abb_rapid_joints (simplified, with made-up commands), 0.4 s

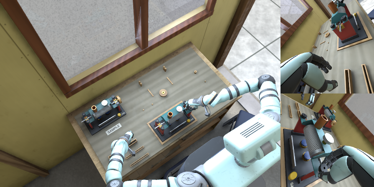R joints 47 59 -73 122 48 -60 69, 387 -129 161, -2 2 -100, 83 56 0, 15, tips 12 24 104, 19 52 105, 6 52 105. L joints 58 74 -91 97 113 -22 -30, 440 292 134, 0 0 -100, -62 79 0, 29, tips 13 -19 104, 20 -60 106, 6 -60 106. Torso joints 385. Base. Camera 50 435 1609, 37 -22 -90, -56 -83 -3
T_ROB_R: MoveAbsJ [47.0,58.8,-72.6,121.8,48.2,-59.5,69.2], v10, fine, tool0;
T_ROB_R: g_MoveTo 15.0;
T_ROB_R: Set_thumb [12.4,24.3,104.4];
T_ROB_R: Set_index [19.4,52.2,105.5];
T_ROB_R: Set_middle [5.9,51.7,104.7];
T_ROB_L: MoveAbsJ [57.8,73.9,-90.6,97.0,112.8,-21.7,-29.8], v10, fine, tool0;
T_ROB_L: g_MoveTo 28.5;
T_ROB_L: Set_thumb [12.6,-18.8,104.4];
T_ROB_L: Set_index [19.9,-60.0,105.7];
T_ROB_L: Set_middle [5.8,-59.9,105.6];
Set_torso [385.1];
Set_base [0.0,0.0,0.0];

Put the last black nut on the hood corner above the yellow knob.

T_ROB_R: MoveAbsJ [46.0,58.2,-72.8,120.9,46.7,-58.8,68.9], v30, fine, tool0;
T_ROB_R: g_MoveTo 0.1;
T_ROB_R: Set_thumb [14.0,34.2,101.7];
T_ROB_R: Set_index [18.9,44.5,103.5];
T_ROB_R: Set_middle [5.8,50.2,104.1];
T_ROB_L: g_MoveTo 29.1;
T_ROB_L: Set_thumb [12.7,-19.1,104.4];
T_ROB_L: Set_index [19.9,-60.1,105.7];
Set_base [0.0,-0.1,0.0];
